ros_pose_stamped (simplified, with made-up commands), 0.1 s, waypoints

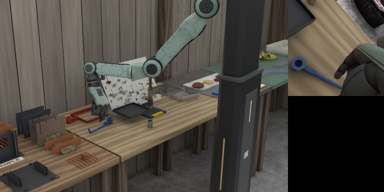R 571 274 72, 30 11 -95, -95 10 -29, 28, tips 20 24 149, 20 89 150, 8 52 89, -14 49 79. Base. Camera -867 1688 887, 58 -74 -33, -79 -62 0
pose: {position: {x: 0.5713, y: 0.2742, z: 0.0722}, orientation: {x: -0.668, y: 0.726, z: -0.061, w: 0.151}}
gripper: {position: 0.0279}
thumb: {thumb_x: 0.0197, thumb_y: 0.0235, thumb_z: 0.1488}
index: {index_x: 0.0196, index_y: 0.0888, index_z: 0.1502}
middle: {middle_x: 0.0079, middle_y: 0.0522, middle_z: 0.0894}
ring: {ring_x: -0.0138, ring_y: 0.0486, ring_z: 0.0793}
base: {forward: 0.0000, left: 0.0000, turn_left: 0.000}

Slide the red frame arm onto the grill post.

pose: {position: {x: 0.5699, y: 0.2735, z: 0.0722}, orientation: {x: -0.663, y: 0.731, z: -0.063, w: 0.148}}
gripper: {position: 0.0275}
thumb: {thumb_x: 0.0199, thumb_y: 0.0241, thumb_z: 0.1488}
index: {index_x: 0.0196, index_y: 0.0879, index_z: 0.1501}
middle: {middle_x: 0.0078, middle_y: 0.0524, middle_z: 0.0895}
ring: {ring_x: -0.0138, ring_y: 0.0487, ring_z: 0.0790}
base: {forward: 0.0501, left: 0.0000, turn_left: -0.001}
